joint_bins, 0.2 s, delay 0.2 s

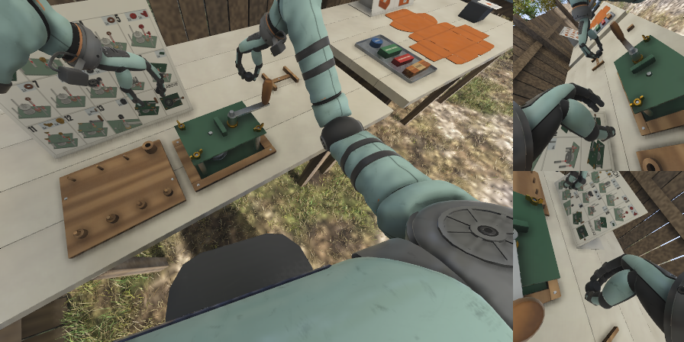R joints 64 26 -4 85 92 -123 26, 610 -146 144, 0 -1 -100, 67 75 0, 17, tips 13 24 104, 20 54 106, 6 54 105. L joints 74 53 -37 101 109 -92 31, 543 111 170, 0 0 -100, -58 81 0, 39, tips 12 -13 105, 20 -65 106, 5 -65 105. Torso joints 206. Base. Camera 152 -21 457, 43 -17 -89, -28 -96 5

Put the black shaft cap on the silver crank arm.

124 132 112 161 140 120 168 8 128 128 128 128 128 128 128 128 128 128 128 128 128 128 128 128 123 128 128 128 128 128 128 128 128 128 128 128 128 128
